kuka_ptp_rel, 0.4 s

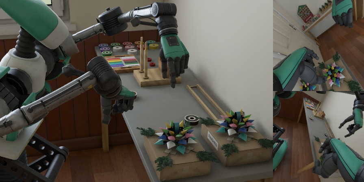R joints 144 79 -106 112 135 -80 -37, 415 -229 254, -8 8 -99, 25 97 6, 13, tips 17 27 106, 17 66 108, 6 44 74, -10 40 66, -22 39 59. L joints 128 22 -88 73 117 -71 -13, 567 -38 301, 0 0 -100, -38 93 0, 40, tips 15 -9 125, 15 -84 126, 7 -43 74, -10 -40 66, -22 -39 59. Torso joints 154. Base. Camera 582 -1165 774, -9 90 -42, 99 10 0

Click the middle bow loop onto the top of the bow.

END
